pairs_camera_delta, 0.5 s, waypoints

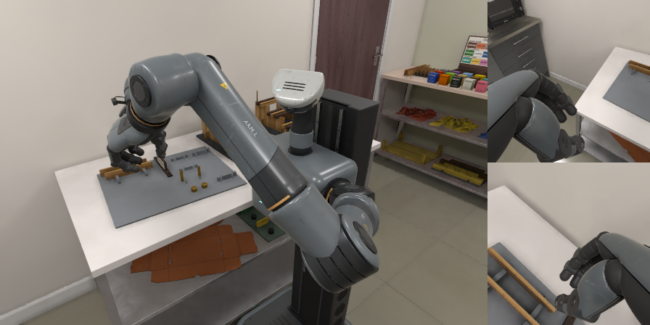R -496 -132 1391, 9 94 34, -65 -20 73, 19, tips 16 29 124, 25 65 125, 6 64 124, -14 64 121. L -187 -18 626, 15 50 85, 99 -7 -13, 29, tips 17 -24 123, 26 -70 125, 6 -70 124, -15 -70 121. Base. Camera 728, -3 -88 -48

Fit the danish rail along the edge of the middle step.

R: position x=-49 y=+114 z=+40 rotation rx=-6.3 ry=+11.6 rz=+0.4 grip=-1 thumb thumb_x=+0 thumb_y=+0 thumb_z=+0 index index_x=+0 index_y=+0 index_z=+0 ring ring_x=+0 ring_y=+0 ring_z=+0 | L: position x=-1 y=+0 z=+0 grip=-1 thumb thumb_x=+0 thumb_y=+0 thumb_z=+0 index index_x=+0 index_y=+1 index_z=+0 ring ring_x=+0 ring_y=+0 ring_z=+0 | base forward=+0 left=+0 turn_left=+0.0
